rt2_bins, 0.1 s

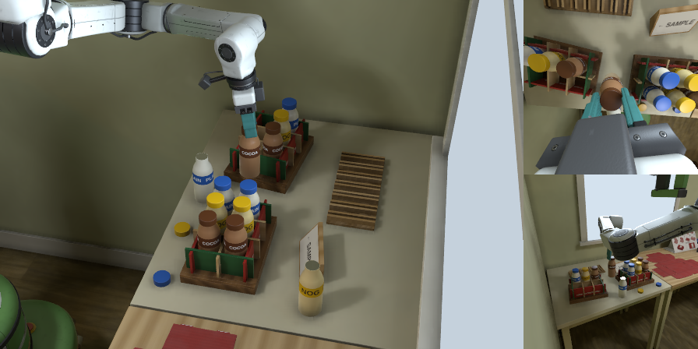R 780 125 1032, 14 1 -99, 5 -100 0, 38. Base. Camera 820 -1297 2029, -1 78 -63, 100 1 0

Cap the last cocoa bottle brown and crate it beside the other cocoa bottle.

0 126 144 132 128 128 128 178 128 128 128
